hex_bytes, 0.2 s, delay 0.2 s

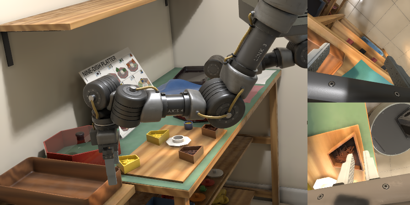R 173 637 1629, 0 100 0, 89 0 -45, 19. L -159 539 1118, 0 100 0, 2 0 -100, 110. Base. Camera 695, -3 31 95, 99 10 0

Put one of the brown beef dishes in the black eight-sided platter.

7F7806836800800800D39800800800800800800000800800800
